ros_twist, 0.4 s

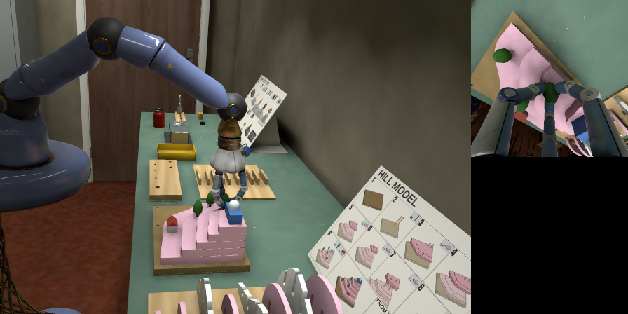R 602 -188 114, 1 -4 -100, 26 -97 4, 19, tips 0 -17 146, 16 10 146, -16 9 146. Base. Camera 389 -1132 617, 22 90 -36, 98 -20 9

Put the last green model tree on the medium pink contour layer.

twist: {linear: {x: 0.001, y: 0.000, z: -0.009}, angular: {x: 0.00, y: 0.00, z: 0.00}}
gripper: {position: 0.005}
thumb: {thumb_x: 0.000, thumb_y: 0.000, thumb_z: 0.000}
index: {index_x: 0.000, index_y: 0.000, index_z: 0.000}
middle: {middle_x: 0.000, middle_y: 0.000, middle_z: 0.000}
cmd_vel: {linear: {x: 0.000, y: 0.000}, angular: {z: 0.000}}
